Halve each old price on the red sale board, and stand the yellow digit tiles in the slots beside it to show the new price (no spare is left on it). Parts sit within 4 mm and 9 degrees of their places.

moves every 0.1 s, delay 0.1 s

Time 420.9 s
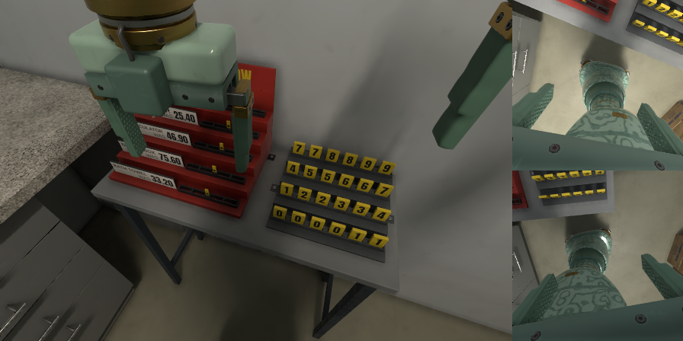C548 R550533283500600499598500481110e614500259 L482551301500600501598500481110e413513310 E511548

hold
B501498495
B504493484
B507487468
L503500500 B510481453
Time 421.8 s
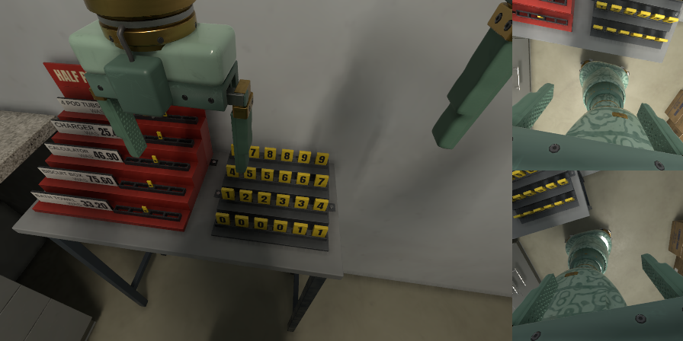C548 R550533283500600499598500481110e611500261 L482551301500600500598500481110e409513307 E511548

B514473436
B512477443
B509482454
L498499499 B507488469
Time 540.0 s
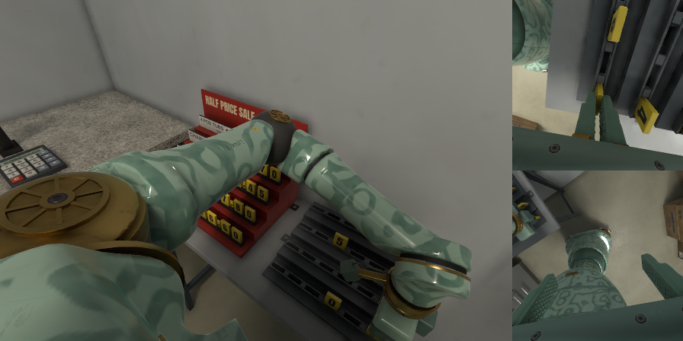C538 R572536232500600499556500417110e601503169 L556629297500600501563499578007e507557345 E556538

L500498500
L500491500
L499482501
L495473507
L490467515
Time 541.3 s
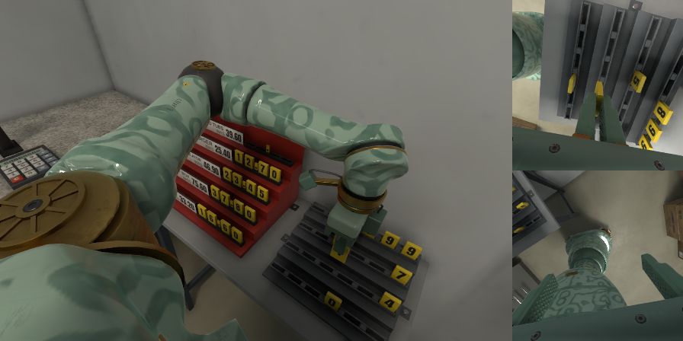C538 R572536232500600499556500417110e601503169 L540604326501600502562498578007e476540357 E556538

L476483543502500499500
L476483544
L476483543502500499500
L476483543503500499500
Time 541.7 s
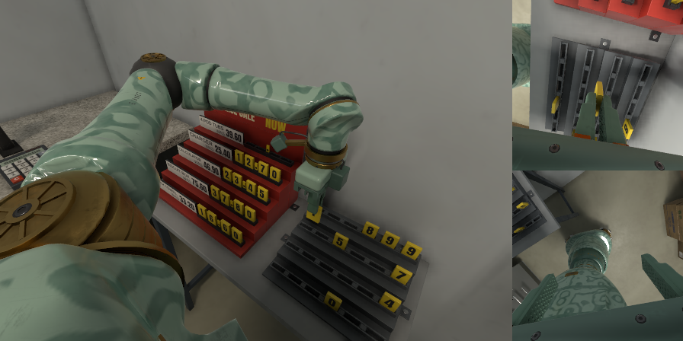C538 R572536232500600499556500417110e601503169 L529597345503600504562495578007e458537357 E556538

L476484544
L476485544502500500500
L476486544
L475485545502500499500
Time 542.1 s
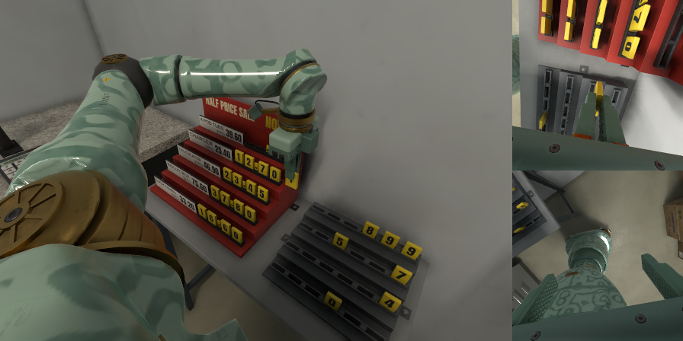C538 R572536232500600499556500417110e601503169 L519590363504600506562493578007e445537354 E556538

L475486545
L476486544
L476487544
L476488545
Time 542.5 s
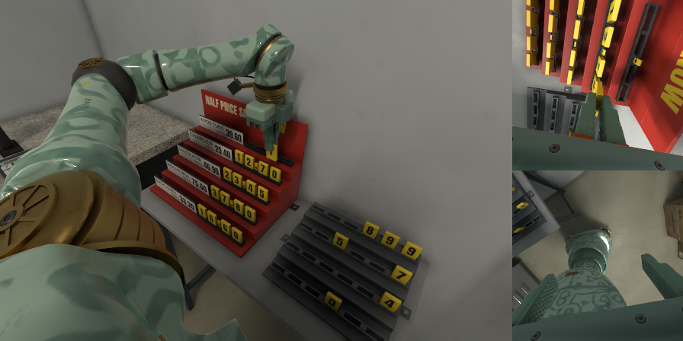C538 R572536232500600499556500417110e601503169 L507584383505600507562491578007e439538352 E556538

L476492545
L478498544
L484512536
L491524525501499500500
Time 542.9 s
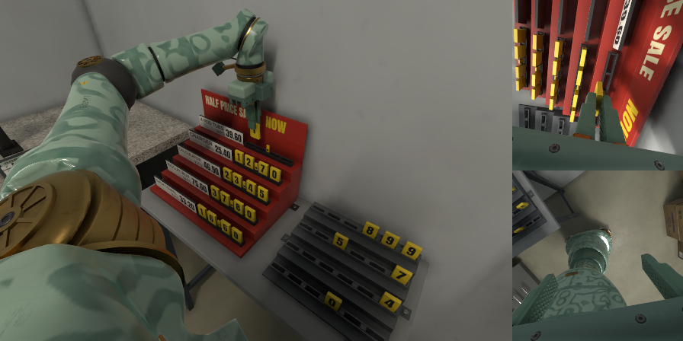C538 R572536232500600499556500417110e601503169 L497581401505600507562492578007e440537353 E556538

L496525514
L500519505
L501510501
hold
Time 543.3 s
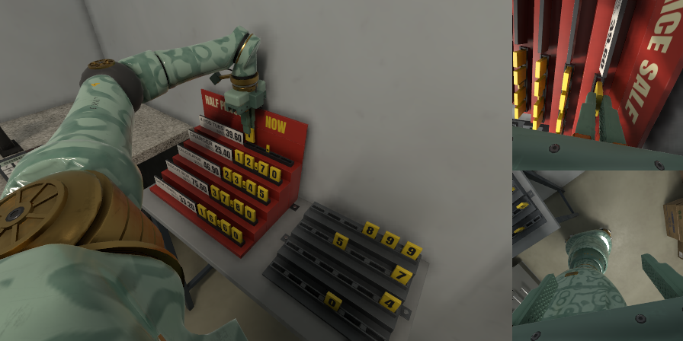C538 R572536232500600499556500417110e601503169 L494591408504600507562492578007e441539353 E556538

hold
L500499499
L500500499
L500503500
L500507500
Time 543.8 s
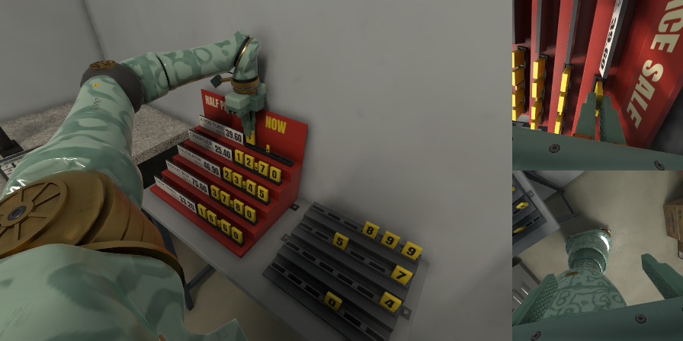C538 R572536232500600499556500417110e601503169 L494592408504600508562491578007e441539353 E556538

L500509500
L500509500
L500505500
hold
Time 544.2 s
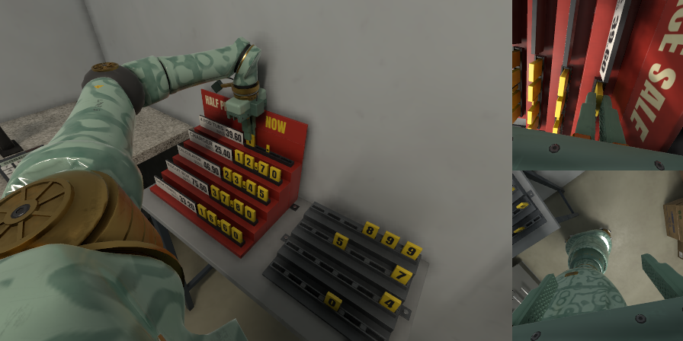C538 R572536232500600499556500417110e601503169 L494595409504600508562491578007e441540353 E556538

L500500500
hold
L500500500501500500515
hold
L500500500500500500500
hold
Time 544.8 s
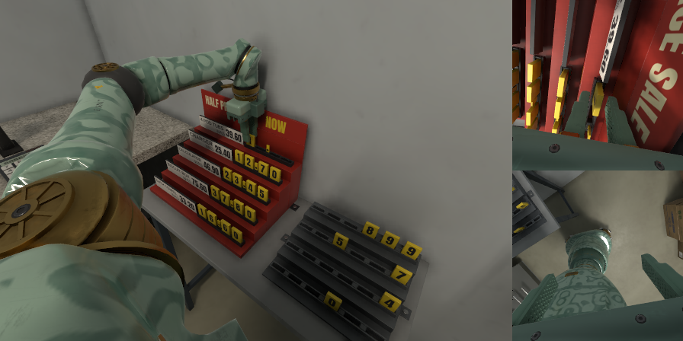C538 R572536232500600499556500417110e601503169 L494596409504600508562491578022e441540353 E556538

L500498499
L499490499
L499481498
L503472493e499491500
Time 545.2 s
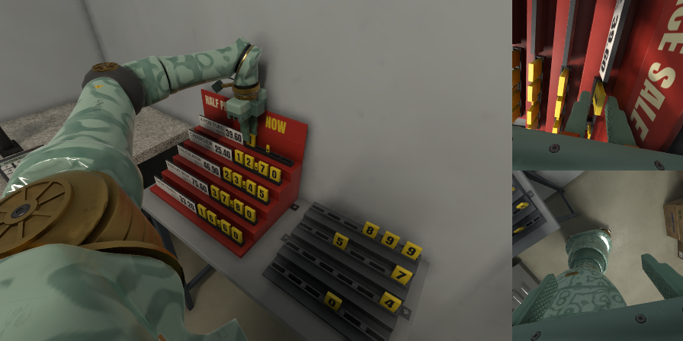C538 R572536232500600499556500417110e601503169 L494594409504600508562491578022e441540353 E556538

L509467487e501489500
L523477476e505492502
L535493467500500501500e511496504
L542502463499500501500e517497506
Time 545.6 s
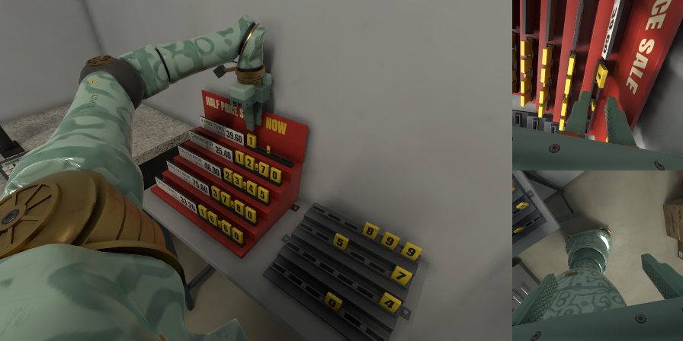C538 R573537232500600499556500417110e601504169 L500584403505600508562491578022e442537354 E556538

L542505464498500501500e521497505
L541507463498500501500e524495506
L542508463498500501500
L542507463498500501500
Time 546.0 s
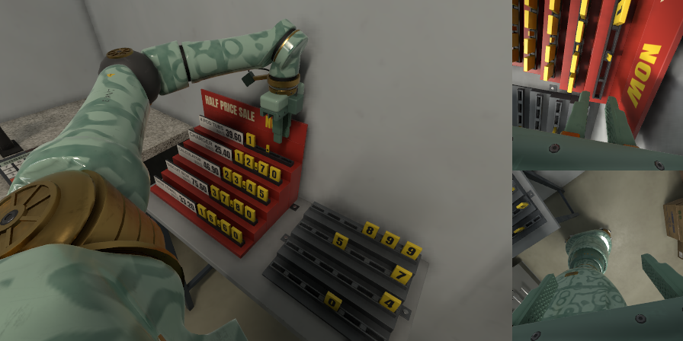C538 R572536232500600499556500417110e601503169 L518585388502600507562493578022e450535355 E556538

L542507463497501501500
L541507464497501501500
L541507464498500501500
L542507463498500501500
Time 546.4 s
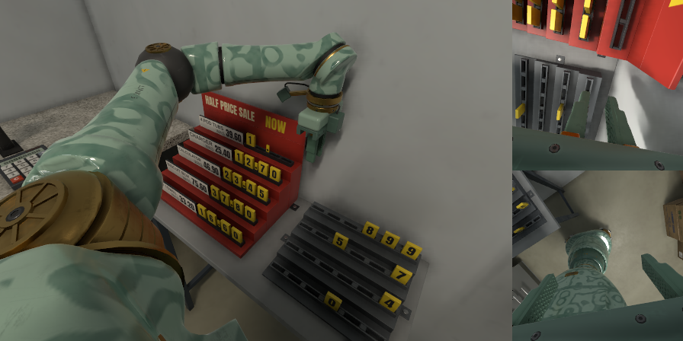C538 R572536232500600499556500417110e601503169 L536588372500600504562497578022e465534357 E556538

L542507463
L542507463499500500500
L541508463
L540510464
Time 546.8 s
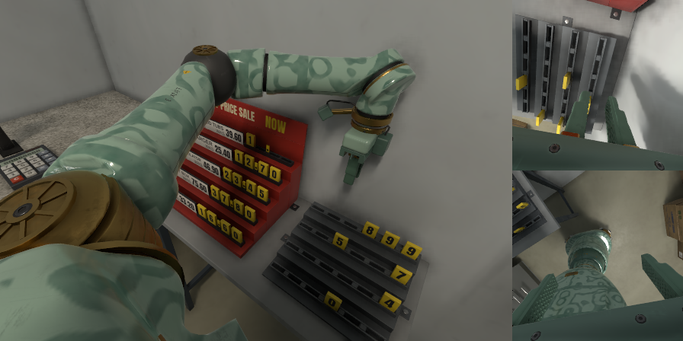C538 R572536232500600499556500417110e601503169 L555591357499600502562499578022e483534355 E556538

L539514465
L533526471
L525538478
L514542488
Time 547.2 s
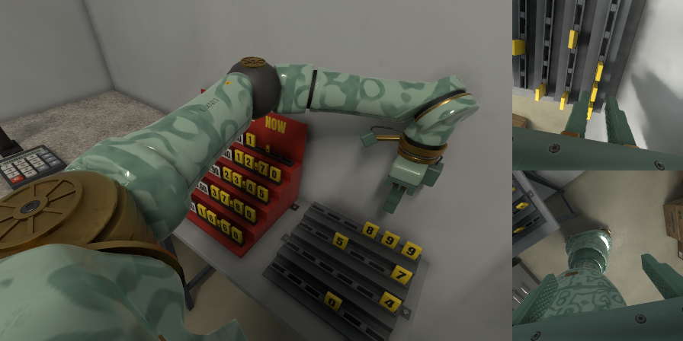C538 R572536232500600499556500417110e601503169 L571599342499600502562499578022e501538349 E556538

L505539496
L500531500
L499519501
L499509501
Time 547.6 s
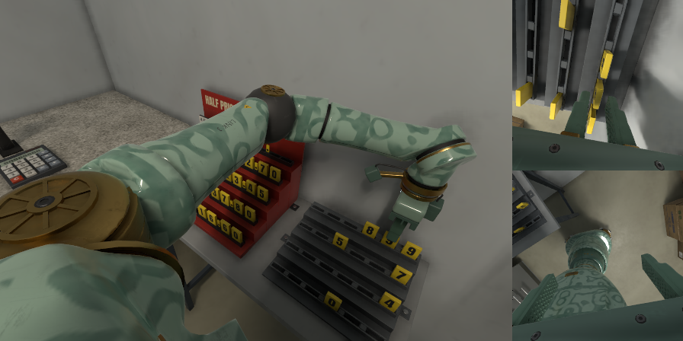C538 R572536232500600499556500417110e601503169 L575615339499600502563499578022e505548347 E556538

hold
hold
L500499500
L500499500499500500478
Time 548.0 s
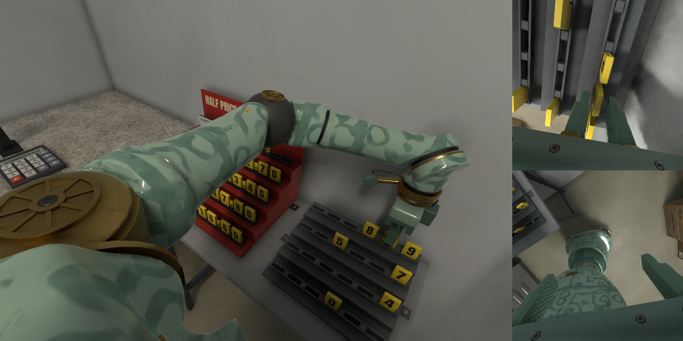C538 R572536232500600499556500417110e601503169 L575618339499600502563499578022e505549347 E556538

hold
hold
hold
L499498499
L500491499
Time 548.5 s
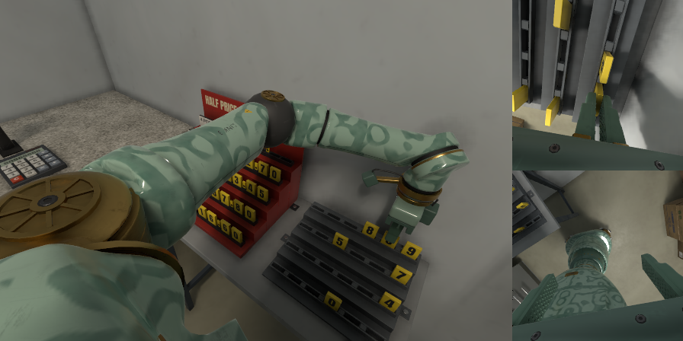C538 R572536232500600499556500417110e601503169 L575618339499600501563500578007e505549347 E556538

L499481500
L498468501
L495459503
L488455509
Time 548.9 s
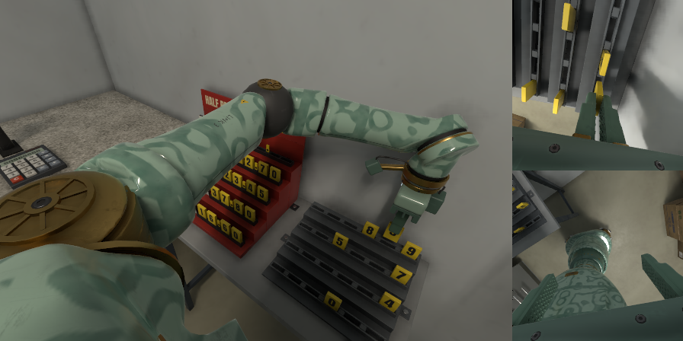C538 R572536232500600499556500417110e601503169 L575607339500600501563499578007e504545347 E556538

L480458516
L471467524501500500500
L465475529
L462480531501500500500
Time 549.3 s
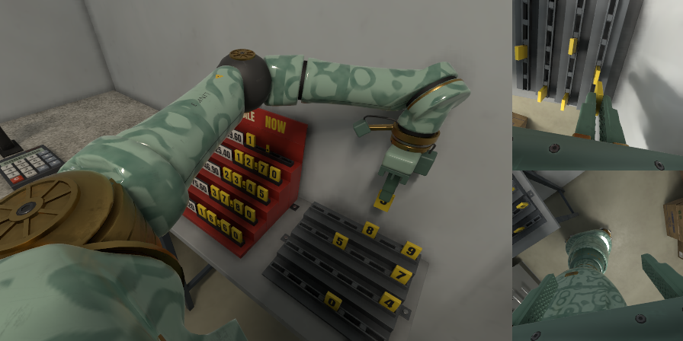C538 R572536232500600499556500417110e601503169 L565591347500600502562498578007e495535351 E556538

L462483532501500500500
L461484533502500499500
L461484533502500499500
L461484532502500499500
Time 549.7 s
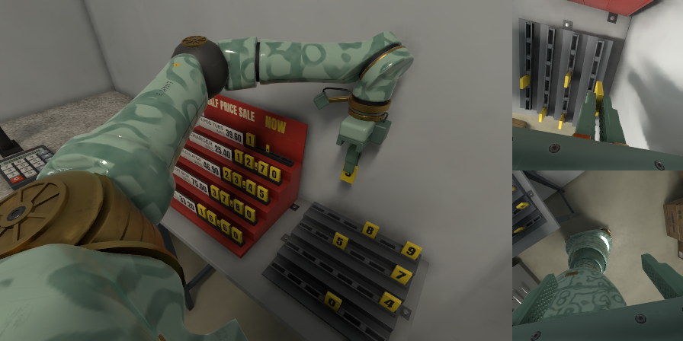C538 R572536232500600499556500417110e601503169 L548584361502600504562496578007e478531356 E556538

L462484531502500499500
L462484532502500499500
L462484532502500499500
L462484532502500499500
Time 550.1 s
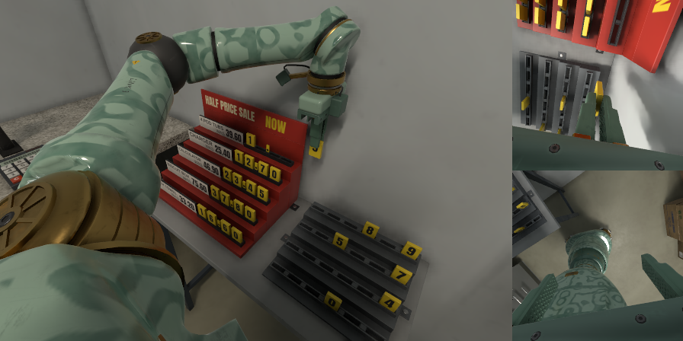C538 R572536232500600499556500417110e601503169 L532577375504600506562493578007e462530356 E556538

L462484532
L461483532
L461484533
L462490533501499500500
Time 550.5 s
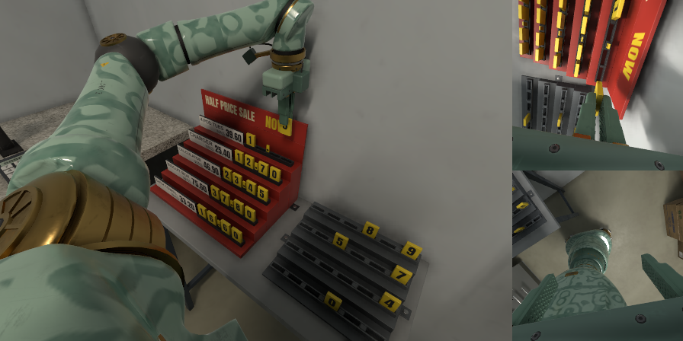C538 R572536232500600499556500417110e601503169 L515570388505600507562492578007e450530355 E556538

L464500532
L474520526
L486538518
L495543510
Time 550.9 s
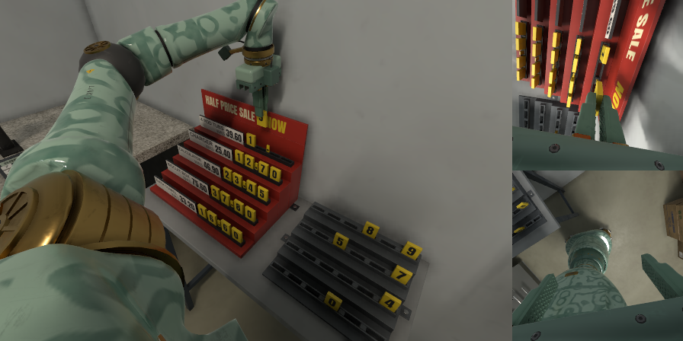C538 R572536232500600499556500417110e601503169 L502575400505600507562491578007e444532353 E556538

L500539504
L502529501
L502519501
L501509500
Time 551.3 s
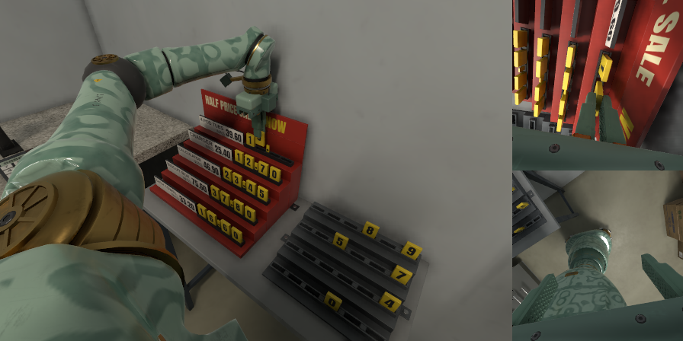C538 R572536232500600499556500417110e601503169 L501590403504600508562491578007e443537354 E556538

hold
hold
hold
L500504500
L501508500
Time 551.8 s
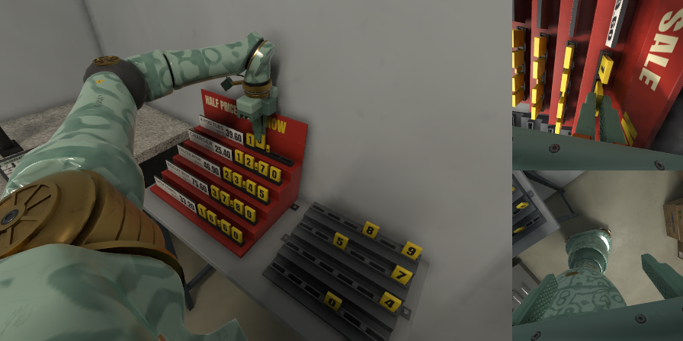C538 R572536232500600499556500417110e601503169 L502591403505600508562491578007e443538354 E556538

L501509500
L500508500
L500505500
hold
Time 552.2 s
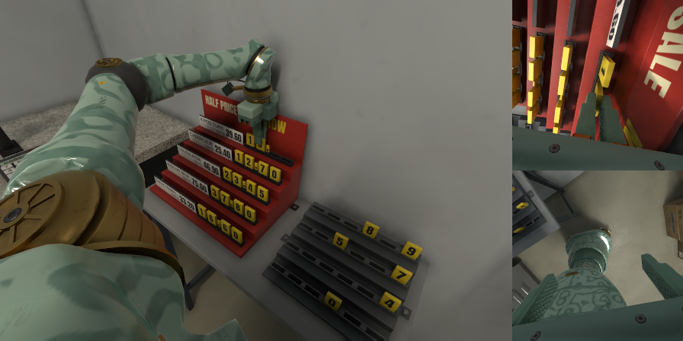C538 R572536232500600499556500417110e601503169 L502595403504600508562491578007e443539354 E556538

hold
L500500500500500500515
hold
hold
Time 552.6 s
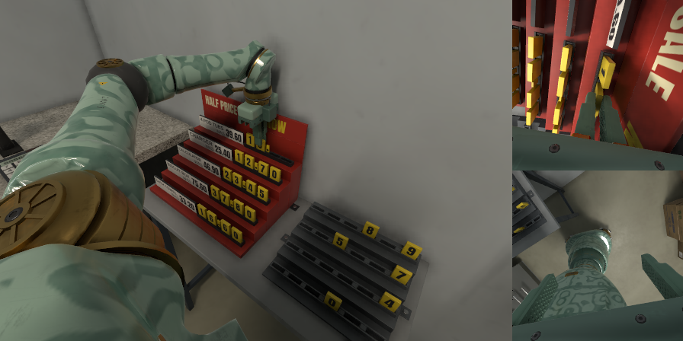C538 R572536232500600499556500417110e601503169 L502596403504600508562491578021e443539354 E556538

hold
L499494499
L499486499
L501476496
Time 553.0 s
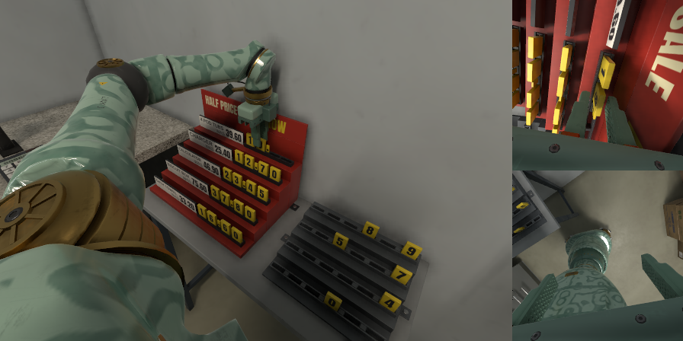C538 R572536232500600499556500417110e601503169 L502595403504600508562491578022e443539354 E556538

L505468490
L514472482
L527486473
L536499467499500501500e517493505
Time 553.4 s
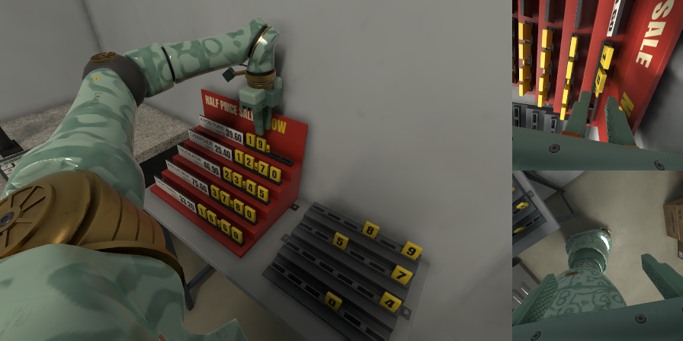C538 R572536232500600499556500417110e601503169 L505584399505600508562491578022e444536354 E556538

L538506465e522494506
L538508466498500501500e525495506
L537509466497500502500e529496504
L538508466497501502500
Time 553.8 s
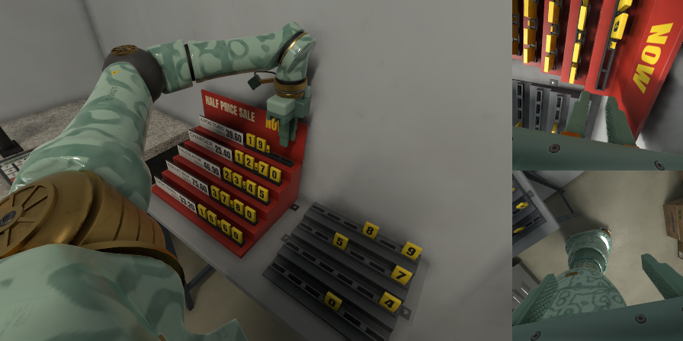C538 R572536232500600499556500417110e601503169 L521585385503600507562493578022e452534356 E556538

L538507466497501501500
L538508466498500501500
L538508466498500501500
L538508466498500501500
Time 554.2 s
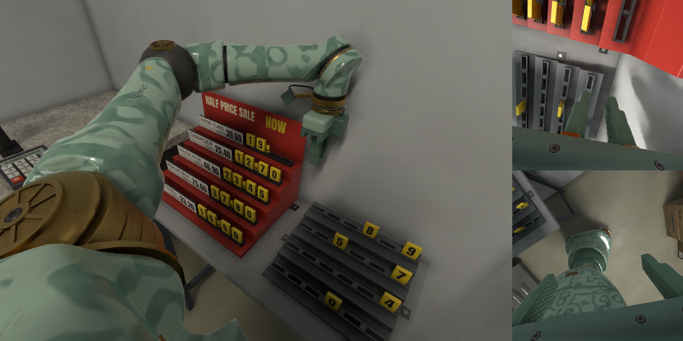C538 R572536232500600499556500417110e601503169 L538589371500600503562497578022e467533357 E556538

L537508467
L537510466
L536513467
L532521471
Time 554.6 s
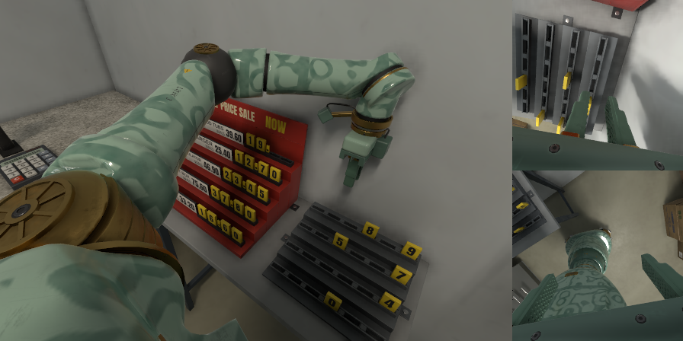C538 R572536232500600499556500417110e601503169 L555593356499600502562499578022e483534355 E556538

L525533477
L517540485
L508541494
L502535499
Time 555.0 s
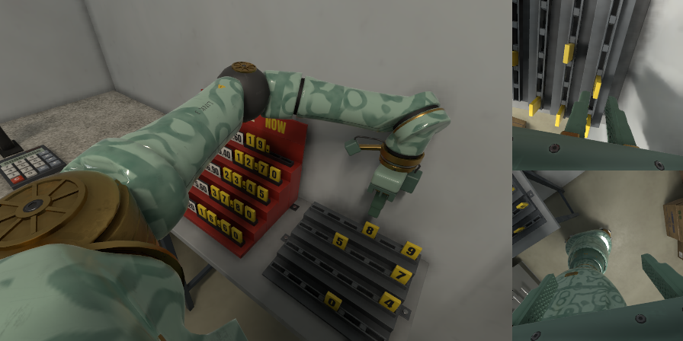C538 R572536232500600499556500417110e601503169 L566606346499600502562499578022e495541352 E556538

L499524500
L499514500
hold
hold
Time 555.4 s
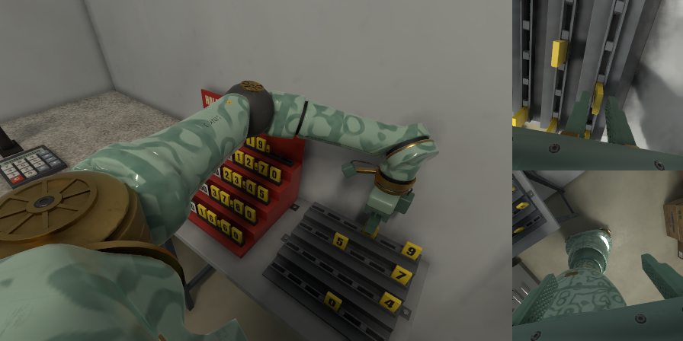C538 R572536232500600499556500417110e601503169 L566617346499600502563499578022e497547351 E556538

hold
hold
L500499500499500500478
hold
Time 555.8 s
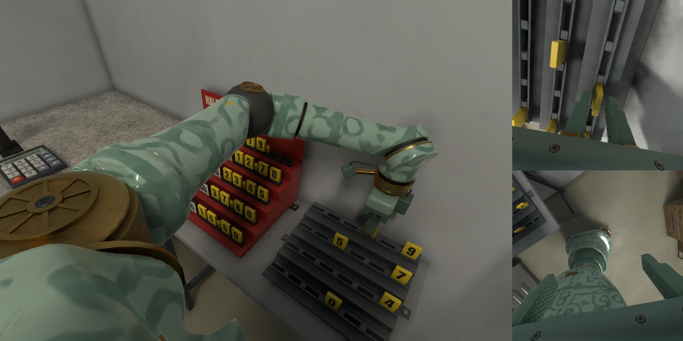C538 R572536232500600499556500417110e601503169 L566618346500600502563499578018e497547351 E556538

hold
L499500499
L499498499
L499491500
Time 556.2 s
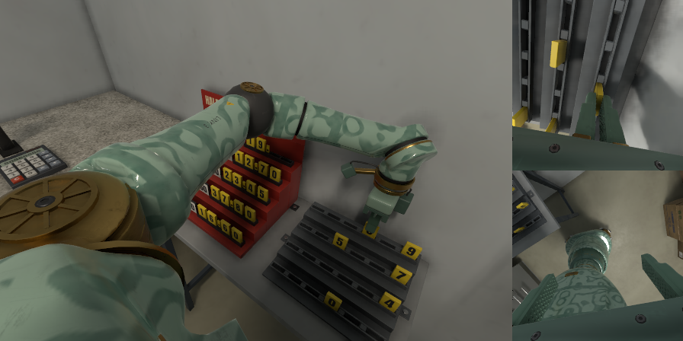C538 R572536232500600499556500417110e601503169 L566618346500600501563499578007e497547351 E556538

L499481501
L495470504
L488462509
L479460517501500500500
